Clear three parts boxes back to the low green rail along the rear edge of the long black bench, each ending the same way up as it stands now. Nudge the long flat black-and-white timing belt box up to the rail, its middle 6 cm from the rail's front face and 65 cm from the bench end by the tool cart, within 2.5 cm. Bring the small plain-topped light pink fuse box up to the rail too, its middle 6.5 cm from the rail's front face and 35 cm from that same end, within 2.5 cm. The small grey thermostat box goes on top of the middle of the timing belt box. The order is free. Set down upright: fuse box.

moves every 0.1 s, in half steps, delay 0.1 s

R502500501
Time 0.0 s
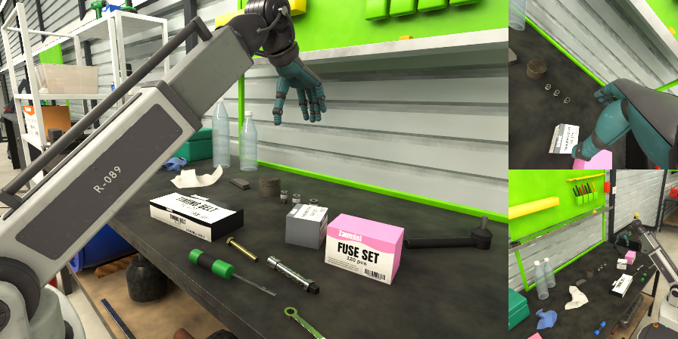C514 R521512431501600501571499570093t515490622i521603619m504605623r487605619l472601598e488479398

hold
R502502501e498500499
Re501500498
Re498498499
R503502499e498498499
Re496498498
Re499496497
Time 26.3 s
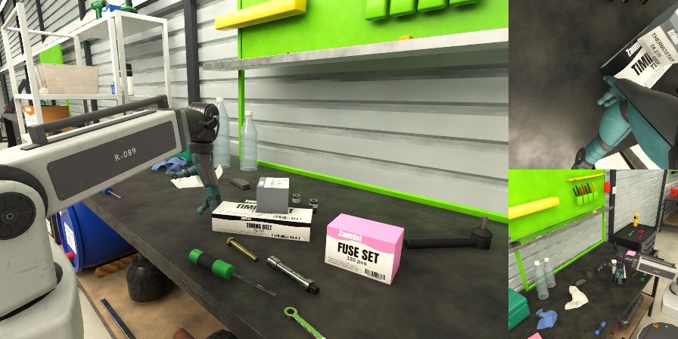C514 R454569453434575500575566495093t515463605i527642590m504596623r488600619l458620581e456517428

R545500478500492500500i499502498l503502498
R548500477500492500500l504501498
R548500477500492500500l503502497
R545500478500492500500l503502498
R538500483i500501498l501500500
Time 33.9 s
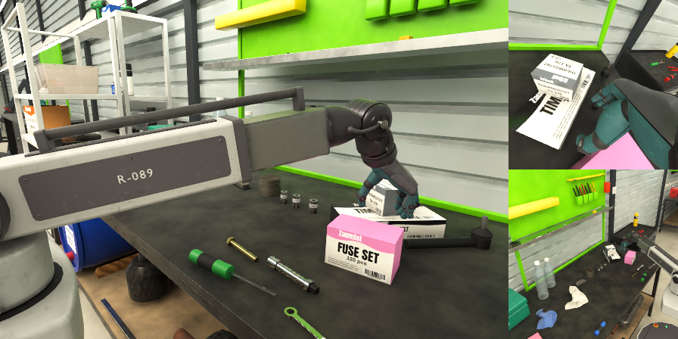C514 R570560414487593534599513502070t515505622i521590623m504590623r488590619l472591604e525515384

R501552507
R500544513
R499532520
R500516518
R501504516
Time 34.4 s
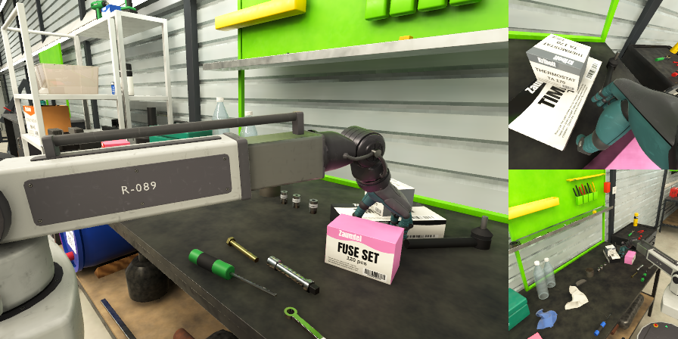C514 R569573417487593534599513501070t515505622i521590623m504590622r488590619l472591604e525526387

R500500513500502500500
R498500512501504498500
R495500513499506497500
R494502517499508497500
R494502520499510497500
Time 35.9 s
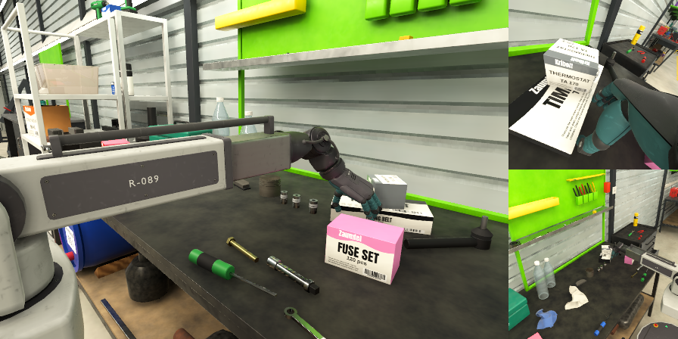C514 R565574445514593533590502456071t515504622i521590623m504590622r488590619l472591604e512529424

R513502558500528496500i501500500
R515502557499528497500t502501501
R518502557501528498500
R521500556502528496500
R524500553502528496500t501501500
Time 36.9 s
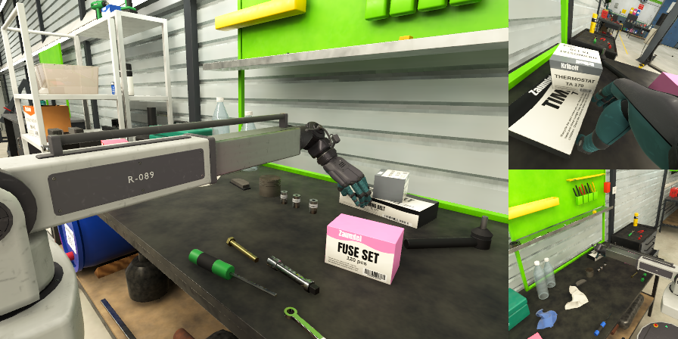C514 R576574474534591522554500416070t515505622i522590623m504590622r488590619l472591604e526530468

R516500517500510500500
R508498506500504500500t500499500
Ri501500500
hold
hold
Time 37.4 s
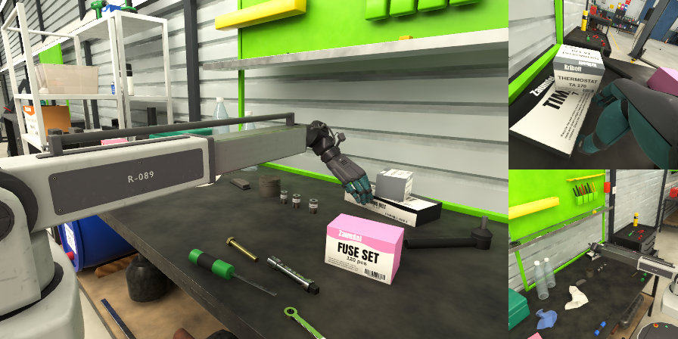C514 R579573478536591520548500412070t515505622i521590623m504590622r488590619l472591604e528530472

hold
hold
hold
R502500496
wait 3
R491476495t500503500i500495501m500497501r500497500l500498501
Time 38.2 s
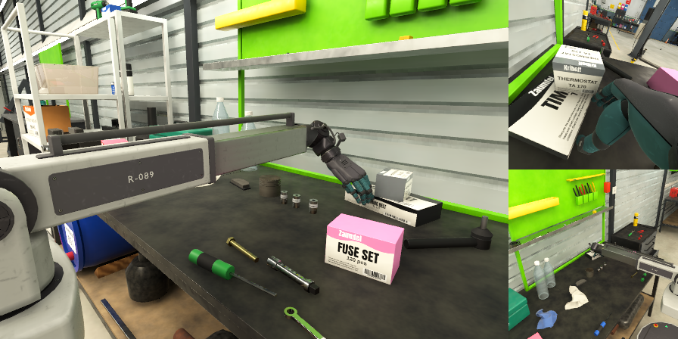C514 R579573477536591520548500413070t515505622i521590623m504590622r488590619l472591604e528530471

R483452485500498500500t500506500i500492501m500494501r500493500l500495502
R487440464497488501500t500509500i500489500m500491500r499490500l500492502
R498438443492476503500t500510500i500491500m500489500r499489500l500491503
R516452425487462503500t500508500i500493500m500495500r500495500l500491502
R537466415484450501500t500506500i500498500m500495500r500495500
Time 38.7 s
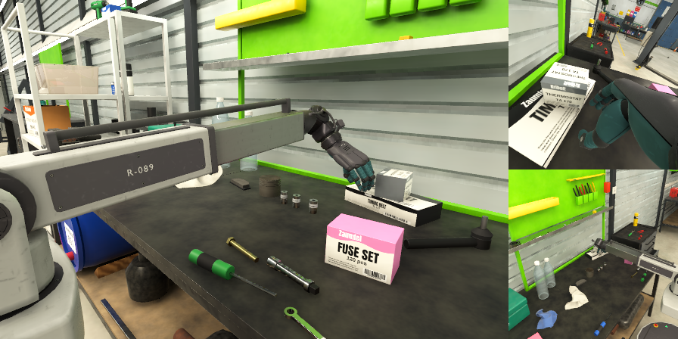C514 R578559466531593521563496423047t515516622i521577623m504578623r487578619l472580607e525518456

R552476417483442498500t500501500i500498500m500499500l500499500
R563482422484436496500t500499499i500496499m500496499l500499500
R571490436484434496500t500496500i500499500m500498500
R578498450485434494500t500501500
R583506462487434495500t500501500i500501500
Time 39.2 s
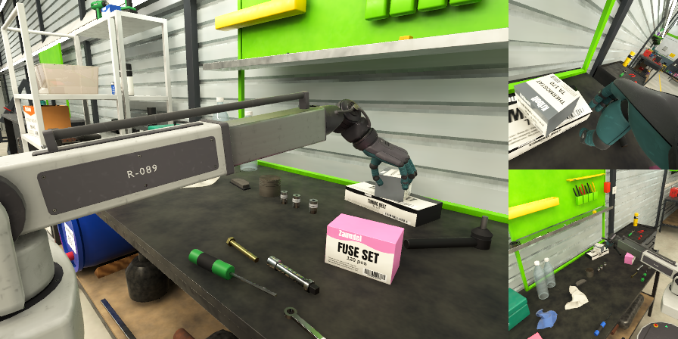C514 R595555447521595521595485473044t515516622i521575623m504575623r487576619l472577607e537516426

R585512470488434494500t500508499i500496500m500498500
R585518479490436493500t500503500i499500500m500500499
R584522485491440491500i500501500m500500499
R573522490493448492500m500501500
R557520494496458494500
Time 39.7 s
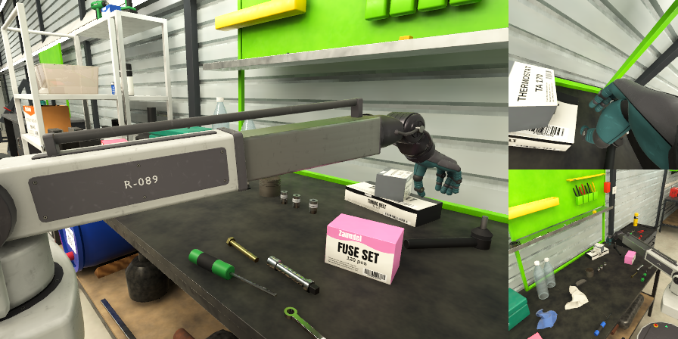C514 R617560441515597521593479531040t515520622i521575623m504575622r487576619l472577607e562520408

R538514497498472495500
R522510500499484497500
R511506501
hold
hold
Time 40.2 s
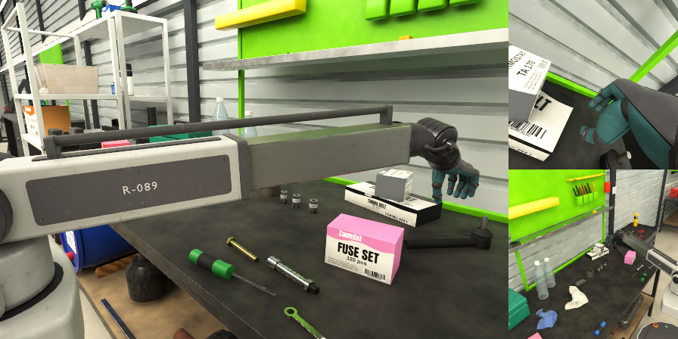C514 R623562441515597522587477544040t515520622i521575623m504575623r487576619l472577607e570522405

hold
hold
hold
R498500504
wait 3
R496522503
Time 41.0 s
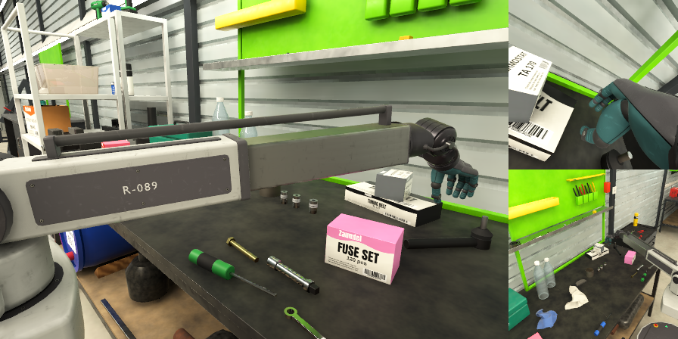C514 R622562441515597522587477544040t515520622i521575623m504575623r487576619l472577607e570522405

R495546504
R495556504
R497554505
R494542512
R490524520
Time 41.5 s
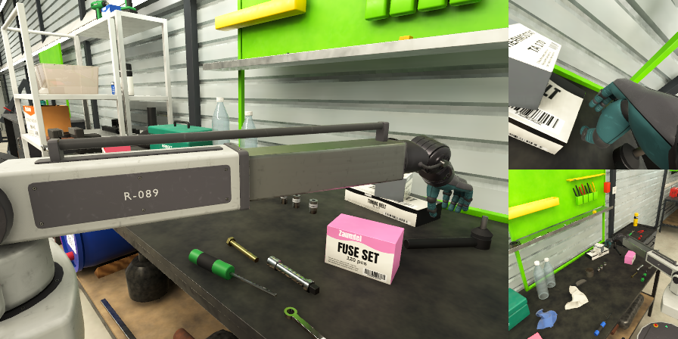C514 R621573442515597522587477544040t515520622i521575623m504575623r487576619l472577607e569532406

R489510517
R491502513
R494500512
R494500515
R490500520
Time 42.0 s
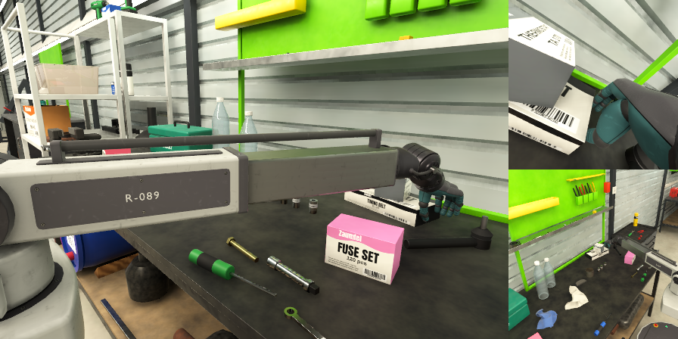C514 R619576446515596522587477544040t515520622i521575623m504575623r487576619l472577607e566535410

R486500527
R483500538501498498500
R477498549501496498500
R474498554
R473500556501496498500
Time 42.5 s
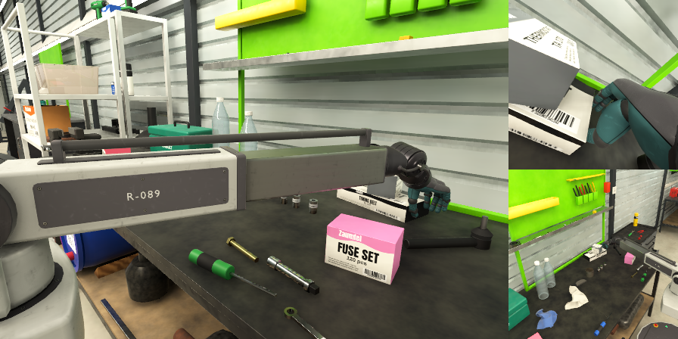C514 R614576456515596522586476545040t515520622i521575623m504575623r487576619l472577607e561535419

R474500554i500499500
R472498555501496498500
R472498555499494497500
R473500556499494497500t501500500
R474500554501496498500
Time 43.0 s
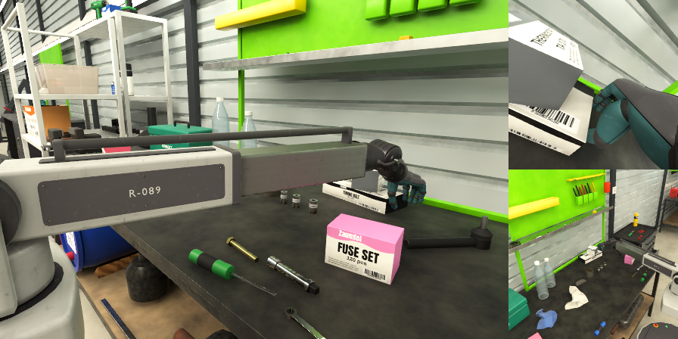C514 R606576471516596523584474548040t515520622i521575623m504575623r487576619l472577607e555536431

R474500554502496496500
R473498553502494496500i501500500
R472498555501494498500
R473498553501494498500t501500500i501501500
R473500553502494496500
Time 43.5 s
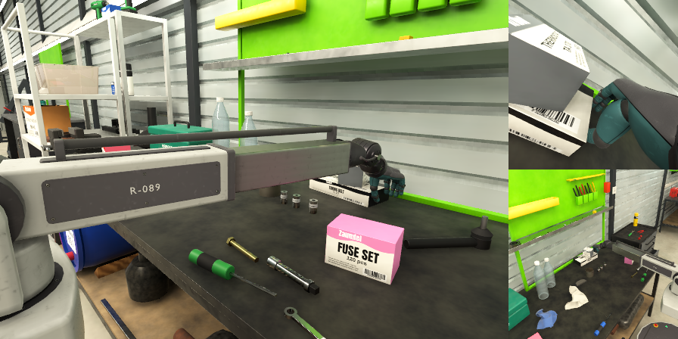C514 R599576484517595524581472552040t515520622i521574623m504575623r487576619l472577607e550536440

R473500553504494497500
R473500553503494499500
R471500552501494498500
R471498552502494496500
R471498552502494496500
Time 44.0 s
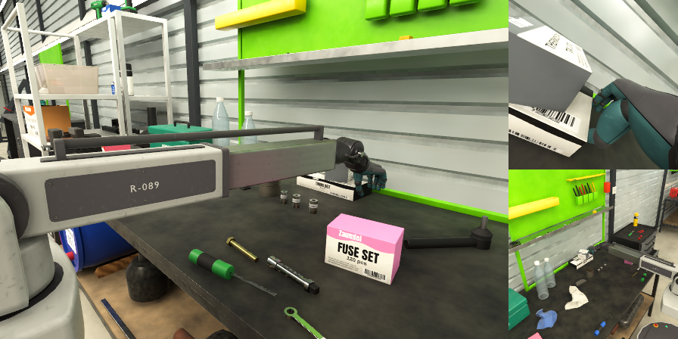C514 R590576500518595527577469556040t515520622i521575623m504575623r487576619l472577607e543537453

R469500551502494496500
R469500551502494496500
R470500550502494496500i499500500
R478500538501494498500
R485500524503496499500
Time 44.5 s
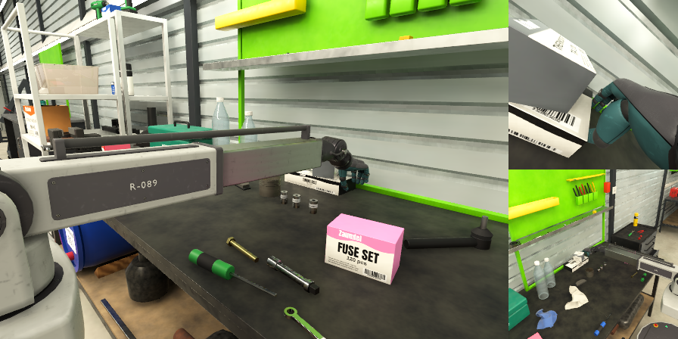C514 R583576513520594529573466559040t515520622i521575623m504575623r487576619l472577607e537538461

R492500512
Ri501500500
hold
Rt501500500
hold
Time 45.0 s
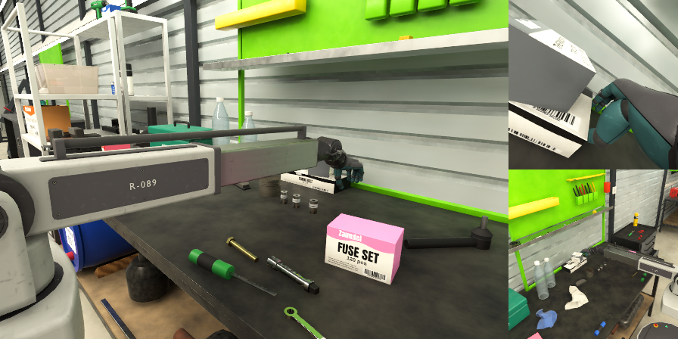C514 R580576516519593531572465560040t515520622i521575623m504575623r487576619l472577607e535539463

Rt499500500
R504498497t499500500
R505498496
hold
hold
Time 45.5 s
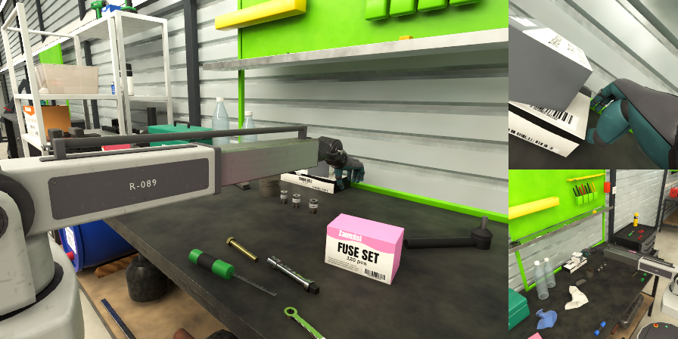C514 R581575516519593531572465560040t515520622i521575623m504575623r487576619l472577607e536539463

hold
R505480496
R508460493
R508450493
R505450496500498500500
R487464504501490503500
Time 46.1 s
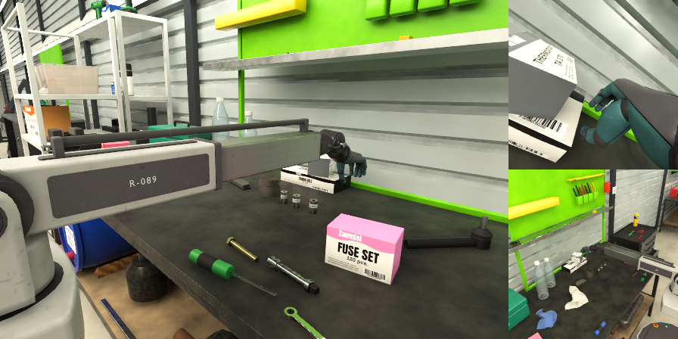C514 R582567515519593531572465560040t515520622i521575623m504575623r487576619l472577607e537530462

R468480515503484504500
R462494521503484504500
R464500522503488504500
R473500518
R482500513501498503500
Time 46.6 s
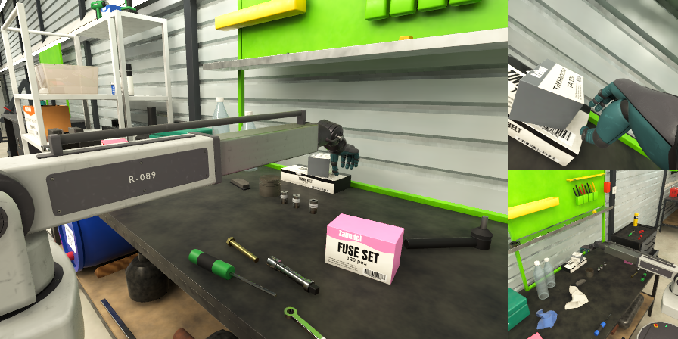C514 R574563519514593534565466568040t515520622i521575623m504575623r487576619l472577607e534528463

R487500511
R490500511
R489500512
R488500514
R486500518t501500500
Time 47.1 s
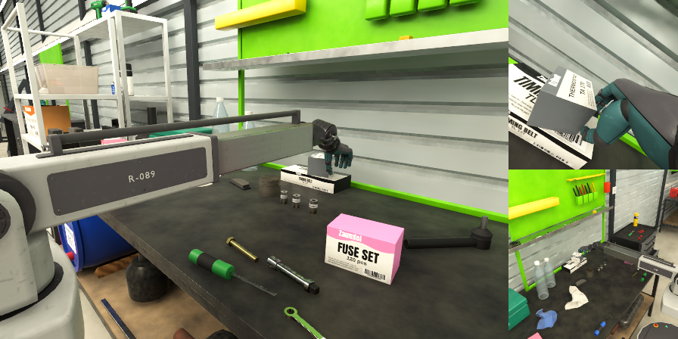C514 R570563522512593534565466568040t514520622i521575623m504575623r487576619l472577607e531528465

R487500520
R488500523
R487500525
R487500520
R490498515t502500500
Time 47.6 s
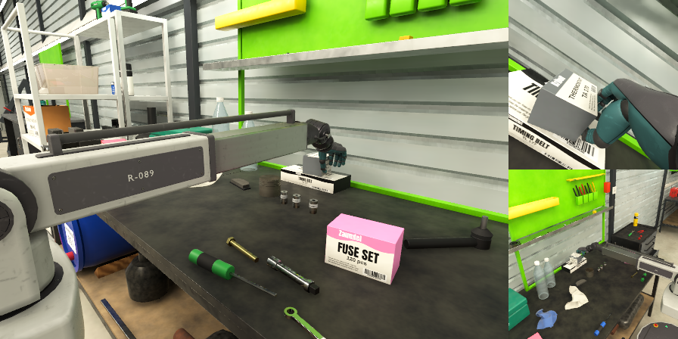C514 R566563529512593534565466568041t514520622i521575623m504575623r487576619l472577607e527528472

R496498507
hold
Rt501501500
Rt500501500
R504498497t499498500i500502500m500502500r500502500l501502500
